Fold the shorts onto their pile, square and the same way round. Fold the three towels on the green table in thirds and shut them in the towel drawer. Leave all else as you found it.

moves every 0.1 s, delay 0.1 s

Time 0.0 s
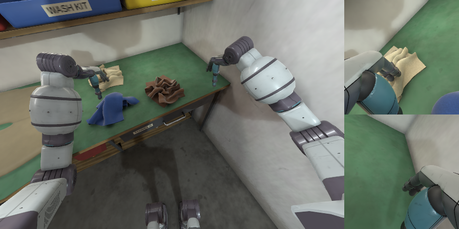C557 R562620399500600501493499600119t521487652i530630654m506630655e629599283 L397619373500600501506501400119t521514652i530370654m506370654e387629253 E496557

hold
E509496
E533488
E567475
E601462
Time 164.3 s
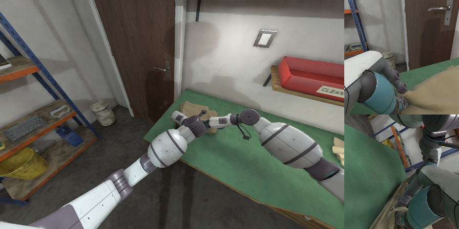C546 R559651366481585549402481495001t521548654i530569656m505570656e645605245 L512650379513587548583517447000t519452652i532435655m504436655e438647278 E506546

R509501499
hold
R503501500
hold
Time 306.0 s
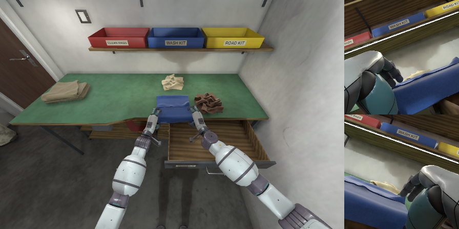C548 R532664387473564572500425567082t521506653i530609654m506610655e614640237 L475668387528556578500581442083t521494653i530390654m506390655e430659220 E500549

R500499497t500511500i500489500m500490500 L500497495t500489500i500511500m500510500
R500499497t500511500i500489500m500489500 L500497495t500489500i500511500m500511500
R500499497t500510500i500489500m500489500 L500497496t500490500i500511500m500512500
R500499497t500509500i500489500m500489500 L500497496t500491500i500511500m500512500
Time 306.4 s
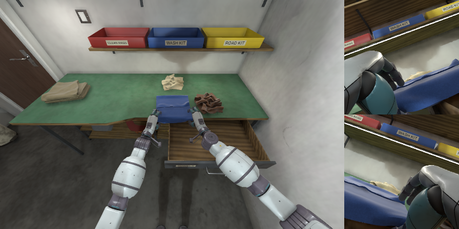C548 R532663386473564572500425567057t522519653i530596654m506598655e615640237 L475667385528556578500581442059t522482653i530403655m506402655e430660218 E500549

R500499497t500509500i500489500m500489500 L500497496t500491500i500511500m500511500
R500498497t500509500i500496500m500495500 L500497496t500491500i500505500m500506500
Rt500508500i500496500m500495500 L500497497t500491500i500505500m500506500
R500499498t500503500i500498500m500496500 L500497497t500496499i500504499m500504499
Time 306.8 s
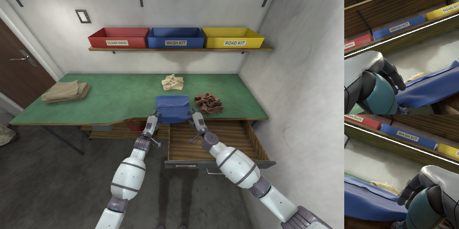C548 R532663384473564572500425567036t522530653i530585654m506587655e615640236 L475666384528556578500581442037t522471653i530414655m506414655e429660216 E500549

R500499498t500499500i500500501m500499500 L500497497t501484496i500514497m500509498
R501499498t500505498i500496499m500497499 L500497497t502474491i500521494m500512496
R500498498t500501500i500499500m500499500 L500497497t502479494i500515496m500509497
R500499498t500503499i500497499 L500497497t501492498i500506499m500506499
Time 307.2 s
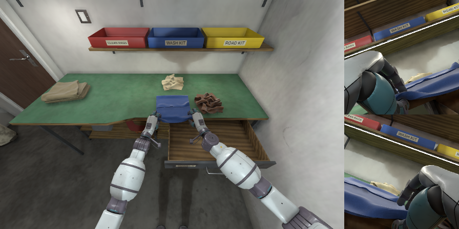C548 R532662384473564572500425567029t522533653i530582654m506583654e616640235 L475664382528556578500581442005t523452648i530430651m506424653e429659215 E500549

R500499498t500507499i500496499m500498499 L500498496t500502502i500501501m500503500
R500499498500500501500t501512497i500492498m500496498 L500497497t499505502i500500501m500502500
R500498498t501509498i500494499m500496499 L500497498t499506502i500499501m500501500
Rt500504499i500497500 L500498499t499505502i500499501m500501501
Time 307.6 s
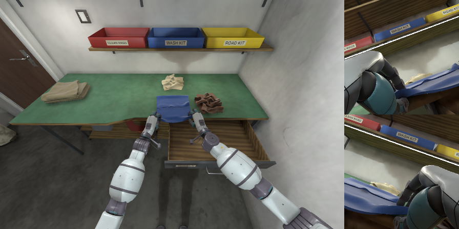C548 R532662383472564572500425567016t522542651i530577653m506580653e616640234 L475663381528556578500581442006t523454650i530429652m506426653e429659214 E500549

Rt499498501i500501501 L500499499t499505502i500499501
Rt499496502i500502501 Lt500504502i500499501m500500501
Rt499490502i500507501m500504501 Lt500503501m500500501
hold
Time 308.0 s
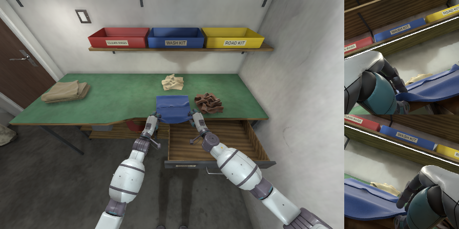C548 R532662382472564572500425567016t522541652i530577654m506579653e616640234 L475663381528556578500581442012t522460652i530428654m506427654e429659213 E500549

Rt500494501i500505501 Lm500501500
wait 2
Lt500501500
Rt500502500i500497500m500498500 Lt500498500i500502500m500501500
R500500499t500505500i500494500m500496500 L500499499t501487497i500508498m500505499
R500499499t500505500m500495500 Lt502476492i499515494m501508496
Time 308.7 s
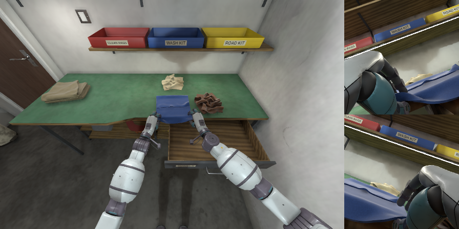C548 R532662382472564572500425567028t521534653i530582655m506582654e616640234 L475663381528556578500581442013t522461653i530428654m506427654e429659214 E500549

R500499498t500504500i500494500m500495500 L500498498t503470488i499519492m501511495
Rt500504500i500494500m500495500 L500498498i499517493
R500500498t500504500i500494500m500495500 L500498498
Rt500504500i500494500m500495500 Lm500509497
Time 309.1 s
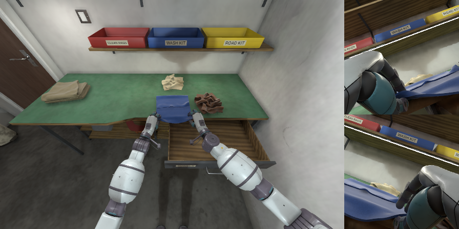C548 R532661382472564572500425567016t522539653i530575655m506576654e616640234 L475662380528556578500581442000t522453651i529433653m506432653e429659213 E500549

R500499499t500504500i500494500m500495500 L500499499t503474489i501518492
R500499499t500504500i500494500m500495500 Li501519492
R500499498t500504500i500493499m500495500 Lt503473489m501509496
Rt500504500i500493499m500495500 Li500520492
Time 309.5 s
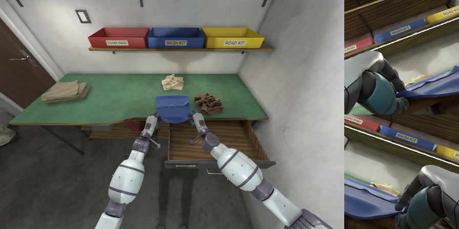C548 R532661381472564572500425567005t522544653i530568655m506570654e617640233 L475661380528556578500581442000t522453651i529433653m506433653e429659213 E500549

Rt500505500i500494499m500495500 Lt503472489
Rt500506500m500495500 Lm500510495
Rt500502499i500497499m500495500 Lt501471488
Rt500512497i499490497m500497499
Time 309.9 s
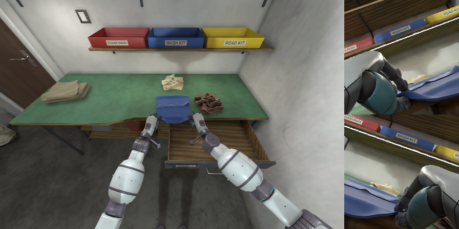C548 R532661381472564572500425567000t522544654i530565656m506564655e617639233 L475661380528556578500581442000t525453652i535435654m507434653e429659213 E500549

Rt502525491i499482493m501494496 Lt501471487i493519492m500509496
Rt504537485i498475489m501491494
Rt504537484i498473488m501490495
Rt504536484 Lt504471487i500521490
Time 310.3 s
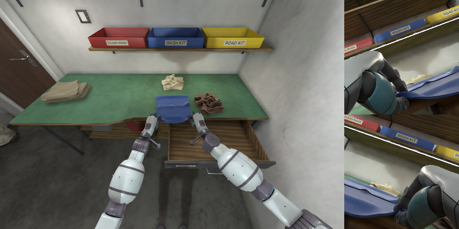C548 R532661381472564572500425567000t522547654i532563655m506561654e617639233 L475661380528556578500581442000t521452652i529434654m505436653e429659213 E500549

Lm501508496
hold
Lt506471488i504521491
hold
R500497501499500500500 L499497501498500500500
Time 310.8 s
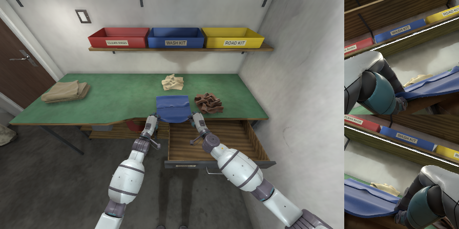C548 R532661381472564572500425567000t521547654i529563655m506560654e617639233 L475661380528556578500581442000t519452651i525434654m505436653e429659213 E500549

R500492502498500500500 L499493503496500500500
R500487505496500500500 L499487506493500500500m502509496
R500484507495500500500 L500482507491500500500i504522490
R500482509495500499500 L500480508490499500500m501509496
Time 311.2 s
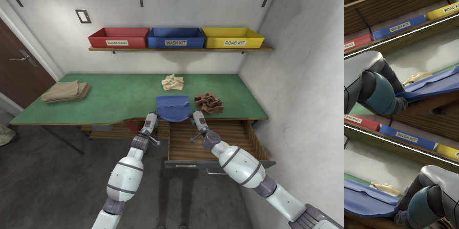C548 R532657382472567569500428569000t521547654i529563655m506560654e620636237 L474658381528562574500577436000t519452652i525434654m506436653e426659215 E500549

R500482509494500499500 L500482509490499500500t506470487
R500483510493500500500 L499482510490500499500
R500484511492500500500 L499483510489500500500
R498485512491499500500e514473532 L499485511489500500500
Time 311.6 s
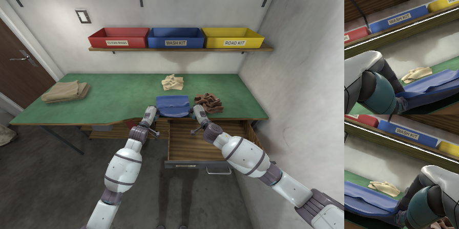C548 R532650386473572563500434575000t521547654i529563655m506560654e627628247 L474651385528572564501566425000t519452652i525434654m505437653e423658224 E500549

R499484513490499500500e514471533 L499485512490500500500
R500486513489500500500e510472532 L499486513490500500500
R500487513489500500500 L499487514489500500500
R500487514489500500500 L499488514489500500500
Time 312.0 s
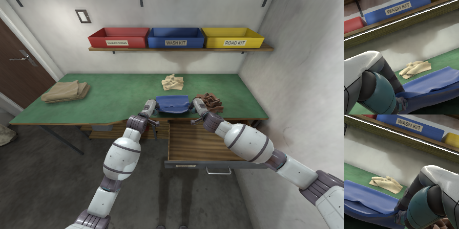C548 R531645391472581552500446584000t521547654i529563655m506560654e631618260 L474645389527581553501554416000t519452652i525434654m505437653e420656236 E500549

R500489515489499500500 L498490514489500500500
R499490515489499500500 L499491515489500500500
R500491515489500499500 L499491515490500500500
R499493515489500499500 L499494515490499500500
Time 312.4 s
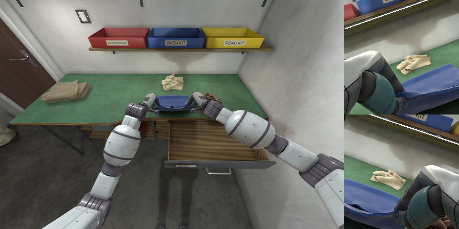C548 R531641397472588539499459591000t521547654i529563655m506560654e632608272 L474642395527588539501541409000t519452652i525434654m505437653e419652250 E500549

R499493516490500500500 L499494515489499500500
R500494517490500500500 L499494516489500500500
R500495517490500500500 L499494516490500500500
R499496517489499500500e492483524 L499496516490500500500
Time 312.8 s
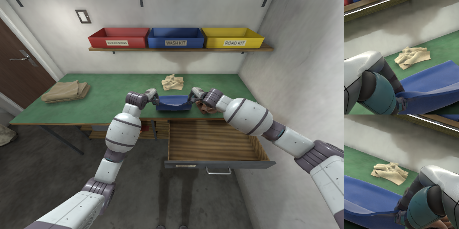C548 R531639403472593526499473596000t521547654i529563655m506560654e630602281 L473640401527593526501526404000t519452652i525434654m505437653e420647263 E500549

R499496517489499500500e490483524 L499497517489500500500
R500496518490500500500e488485523 L499497517489500500500
R499498518490500500500 L499497517490500500500
R500500518489500499500 L500500517490500500500e499481529
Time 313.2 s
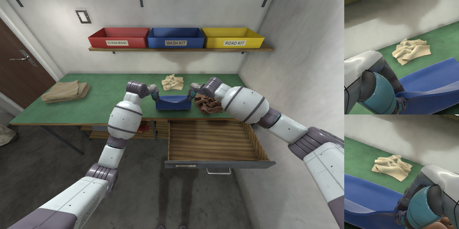C548 R530638410472595511499488599000t521547654i529563655m506560654e626596291 L473639407528595511501511401000t519452652i525434654m505437653e422641276 E500549

R499499519490500499500 L499500518490499500500e490477530
R499501519490500499500 L498501518490499500500e491476529
R498503518490500500500 L498502518490499499500
R499503519490500500500 L498503519490500499500
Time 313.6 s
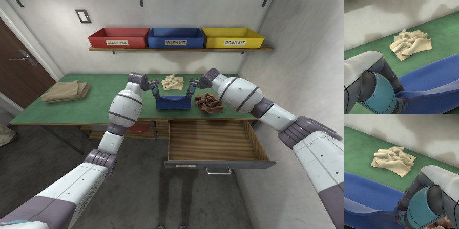C548 R530638417473596496498504600000t521547654i529563655m506560654e619591300 L473639414528596497502496400000t519452652i525434654m505437653e421632288 E500549

R500504519490500500500 L499504519490500500500
R499505520490500499500 L500504518490500500500e505475526
R499505520490500499500 L499505518490499500500e499471527
R498507520490500499500 L497507519490499500500e500470526
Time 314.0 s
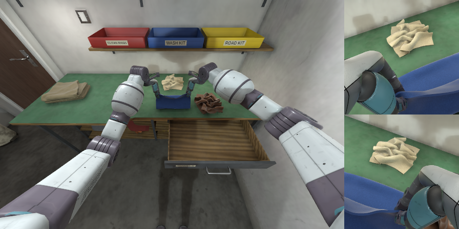C548 R529640424473594481498519598000t521548654i529563655m506560654e608588309 L472641421528594482502481402000t519452652i525434654m505437653e424622300 E500549

R499510520490500499500 L497510519490499500500
R499514520490500499500 L499513519491500500500
R500516521491500499500 L499515519491500500500
R499518518492499499500 L500516518492500500500
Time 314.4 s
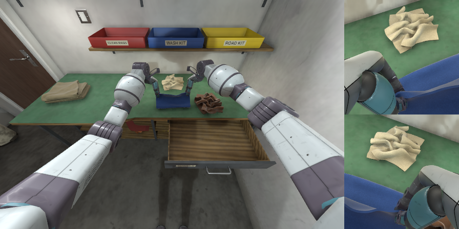C548 R529645432473590466498534594000t521548654i529563655m506560654e593584319 L472646429529590468502466406000t519452652i525434654m505437653e427610311 E500549

R498517516493500499500 L499516516493499500500
R498514513495500499500 L499514512495499500500
R499511510497500499500 L498511508497499500500
R500507505 L499506504499500501500
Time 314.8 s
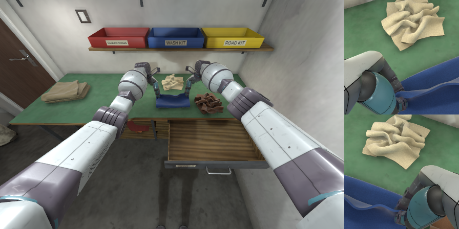C548 R529651438473586457497544590000t521548654i529563655m506560654e572579326 L471652434530586459503456410000t519452652i525434654m505437653e435597320 E500549

L500502502
hold
hold
hold
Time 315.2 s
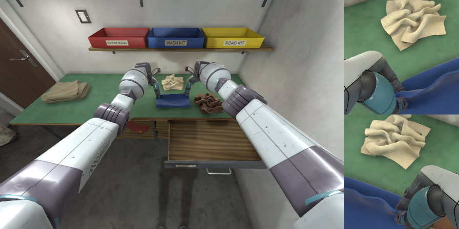C548 R528652439473586457497544590000t521548654i529563655m506560654e567577328 L471653435529586458503456410000t520452652i525434654m505437653e436594322 E500549

hold
hold
hold
R500500502501500500500i499476489 L500500502501500500500t506471488i504522491
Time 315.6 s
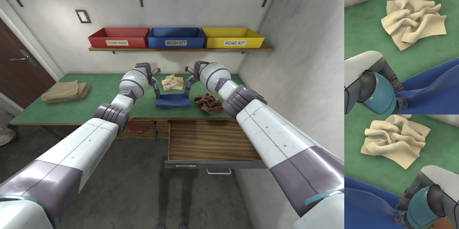C548 R528652439474586457497544590000t521548654i529563655m506560654e567578328 L471653435529586458503456410000t520452652i525434654m505437653e437594322 E500549

R500500505502500500500t503524490i499486494m500499498 L500500504503500500500t504481493i504514494m501502498
R500500506504500500500t501502497i500506499m499513500 L500500506505500500500t503501499i504496499m500489500
R500499507506500500500t501486500i500517501m500520501 L500500507506500500500t502514501i503483500m500486500
R500499506507500500500t501482500i501520499m500517501 L500498506506500500500t500518501i502482500m500483501
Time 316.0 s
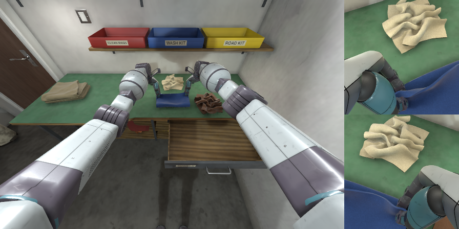C548 R528652441474588461497540592000t520548652i529567655m506566653e567578328 L471653438529588463503460408000t521452651i529431654m506431653e436595321 E500549

R501497506507500500500t501481501i501518499m500516501 L500496506506500500500t500518502i501484501m500487502
R500497505506500500500t500492500i500508499m500507500 L500496505507500500500t500507501i501495501
R500496505506500500500t500499500i500501500 L500497505507500500500
R499497505506500500500 L500497504506499500500i500502500
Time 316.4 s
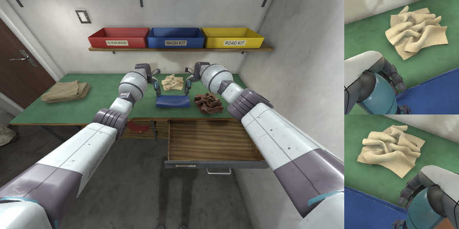C548 R529651444474592469497531595035t521530653i530586654m506585654e573580326 L471652440529591471503469405034t521470653i530414655m506416655e434599319 E500549

R500496505507500501500 L500495505506499500500t500499500
R501495505507500501500 L501495505507500500500
R501493504506500501500e515501496 L500495505507500500500
R499492504506500501500 L500492504506500500500
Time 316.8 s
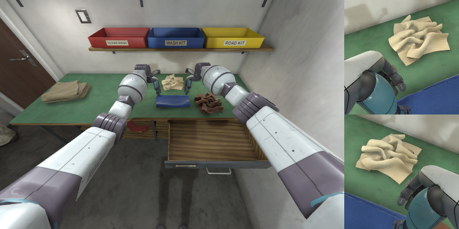C548 R528650446474594478497522598032t521532653i530584655m506585654e578583324 L471650443529594480504478402033t522469653i530416655m506416655e432603316 E500549

R500492504506500500500 L499492503506500501500
R499492502506500500500 L500493502506500501500
R500491501507500500500 L500492502506500500500
R501491500507500501500 L501490501506500500500
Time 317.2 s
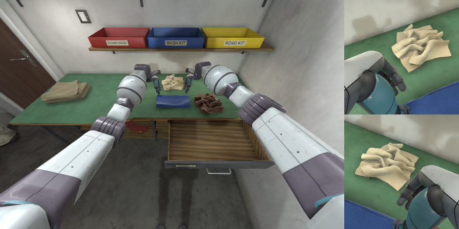C548 R529646448474596487497513599032t521532653i530584655m506585654e584583322 L471646444528595489504487401032t522469653i530416655m506416655e430606314 E500549

R500491499506500501500 L501491500507500500500
R501490500506500501500 L500491499507500500500
R500489500506500500500 L499489499506500500500
R500488500506500500500 L499488500506500500500
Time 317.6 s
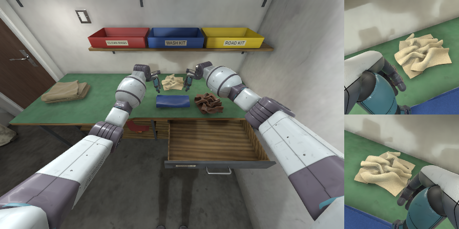C548 R529642448473596496497503600032t521532653i530584655m506585654e590585319 L471642445527596498504497400032t522469653i530416655m506416655e428610311 E500549

R499488499506500501500 L500488500506500500500
R500490499506500501500 L501489499506500500500
R500490499505500500500 L501491499505500500500
R499492499504500500500 L500493499504501500500
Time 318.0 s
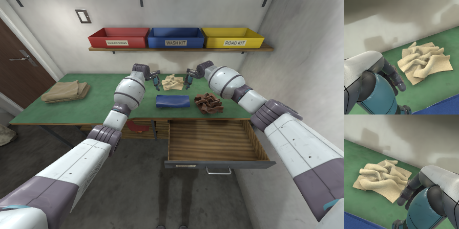C548 R528637448473596504497495600032t521532653i530584655m506585654e596586317 L471637445527596507504506400032t522469653i530416655m506416655e426614308 E500549

R500494500 L500494500
L500497500501500500500
hold
hold
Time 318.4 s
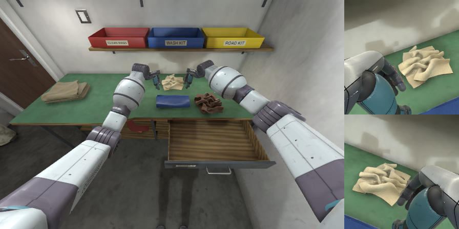C548 R528635448473596507497492600032t521532653i530584655m506585654e598586316 L471635445527596510504509400032t522469653i530416655m506416655e425615307 E500549

hold
R500500500501500500500 L499501499500502501500t500502500i500498500m500498500
L499501499500505502500t500505500i500495500m500495500
L499501498501508503500t500508500i500491500m500492500
L500501498501511504500t500510500i500489500m500490500
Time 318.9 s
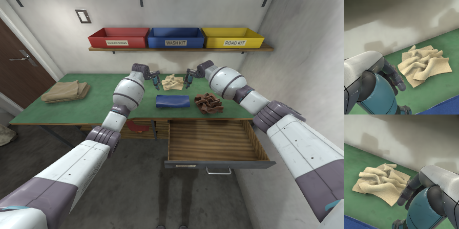C548 R528635448473596508497491600032t521532653i530584655m506585654e598586315 L471636444526596509500509400036t521470653i530414655m506414655e424614307 E500549

L500502497501512504500t500511500i500489500m500490500
L500501497501511504500i500493500
L500502496501511503500
L500502496501511504500
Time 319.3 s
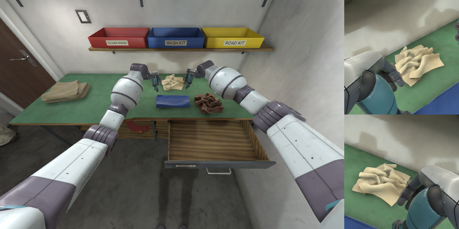C548 R528635448473596508497491600032t521532653i530584655m506585654e598586315 L471636443521598507484511402060t521482653i530402655m506402655e422613308 E500549

L500503497501511504500
L500503497501511504500
L500502496501511504500
L500502496501511504500
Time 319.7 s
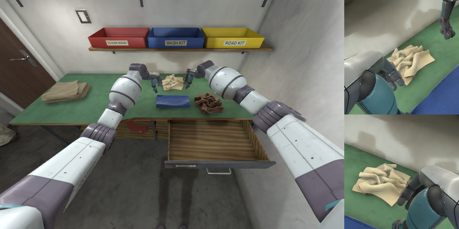C548 R528635448473596508497491600032t521532653i530584655m506585654e598586315 L471637442516599506467511406062t521483653i530401655m506401655e420611308 E500549

L501502496500512504500
L500503496500512504500
L500503496501511504500
L500504496501511504500
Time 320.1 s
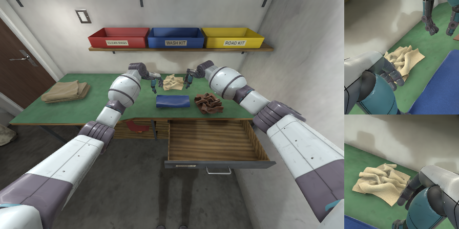C548 R528635448473596508497491600032t521532653i530584655m506585654e598586315 L471638440510599505451509413062t521483653i530401655m506401655e418609310 E500549

L501503496501511503500
R500499500 L500503495501511503500
L500504495500511502500
L500503495500512501500
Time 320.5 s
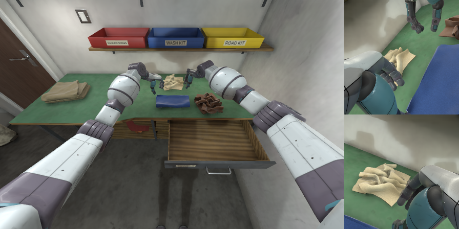C548 R528635448473596508497491600032t521532653i530584655m506585654e598586315 L471640438505600506437508423062t521483653i530401655m506401655e417608310 E500549

L500502495500512500500
L500504495499512500500
L500504495499512500500
L501504495500512499500
